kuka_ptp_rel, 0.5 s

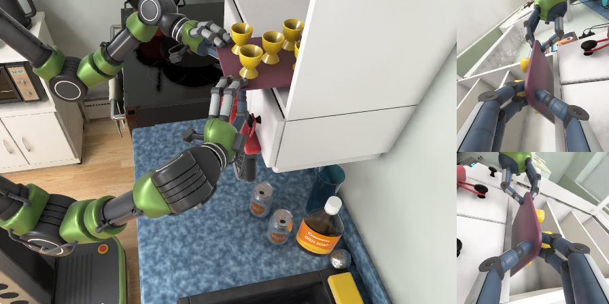R joints 18 28 106 60 -83 -64, 680 -178 553, 44 83 35, -51 -9 86, 3, tips 0 -9 145, 12 16 146, -12 6 146. L joints -8 26 109 40 -71 -51, 682 -37 552, 43 -83 34, 50 -10 -86, 3, tips 0 11 144, 12 -14 147, -12 -4 145. Torso joints 813. Camera 532 -691 1001, 16 61 -77, 98 -21 4

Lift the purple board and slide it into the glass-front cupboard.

R: PTP_REL {A1 -0.92, A2 2.42, A3 -6.14, A4 -0.20, A5 2.46, A6 -2.90}
R: GRIP(0.0)
L: PTP_REL {A1 0.39, A2 2.48, A3 -6.23, A4 1.26, A5 2.66, A6 -2.84}
L: GRIP(0.0)
